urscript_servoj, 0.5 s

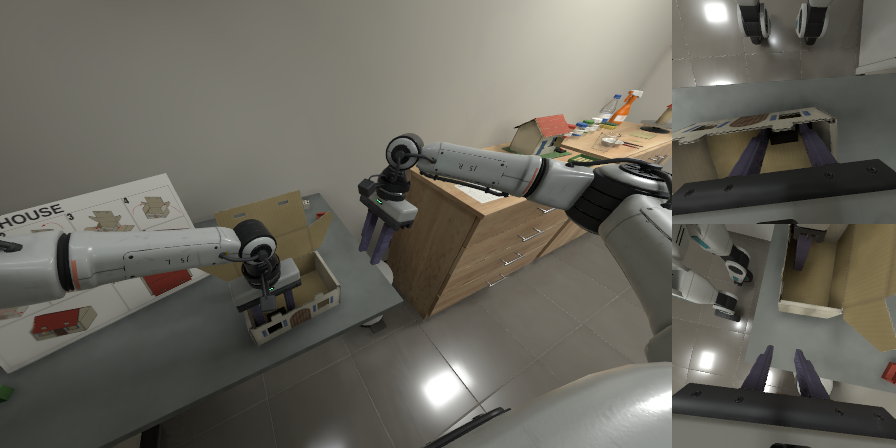R joints 85 54 -85 94 -82 85 -59, 483 -250 120, -3 21 -98, 99 15 0, 40. L joints 92 7 -114 83 -85 67 -97, 454 4 15, 0 1 -100, -16 99 1, 55. Torso joints 361. Base. Camera 149 -31 540, 72 -28 -64, -36 -93 0
servoj([1.4840, 0.9408, -1.4882, 1.6384, -1.4398, 1.4792, -1.0343]) # right
rq_move(176) # right
servoj([1.6107, 0.1294, -1.9855, 1.4524, -1.4765, 1.1765, -1.6889]) # left
rq_move(145) # left
set_torso([0.361])
set_base([0.000, 0.000, 0.0000])

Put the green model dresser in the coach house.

servoj([1.6906, 0.1549, -1.9297, 1.4978, -1.4199, 1.2498, -1.6881]) # left
set_base([0.000, 0.000, 0.0002])
